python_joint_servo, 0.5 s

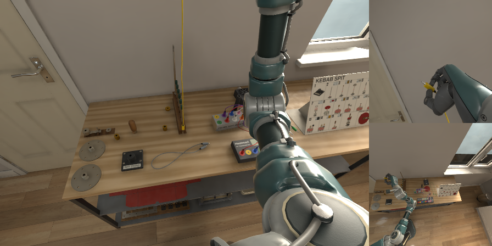R joints 62 41 6 112 47 -81 67, 566 -283 725, 72 62 -31, 69 -59 42, 1, tips 19 34 107, 19 56 107, 7 45 63, -10 43 56, -22 42 51. Torso joints 782. Base. Camera 121 -45 741, 56 -33 -76, -51 -86 0
arm.servo_j([1.077, 0.715, 0.101, 1.959, 0.824, -1.410, 1.178])
arm.gripper.move(0.001)
arm.move_thumb(0.019, 0.034, 0.107)
arm.move_index(0.019, 0.056, 0.107)
arm.move_middle(0.007, 0.045, 0.063)
arm.move_ring(-0.010, 0.043, 0.056)
arm.move_little(-0.022, 0.042, 0.051)
torso.move(0.782)
base.move(0.000, 0.000, 0.000)

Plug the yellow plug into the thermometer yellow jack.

arm.servo_j([0.979, 0.685, 0.103, 2.063, 0.770, -1.400, 1.225])
arm.gripper.move(0.000)
arm.move_thumb(0.020, 0.048, 0.100)
arm.move_index(0.022, 0.041, 0.097)
arm.move_middle(0.007, 0.046, 0.062)
arm.move_ring(-0.010, 0.043, 0.055)
arm.move_little(-0.021, 0.041, 0.051)
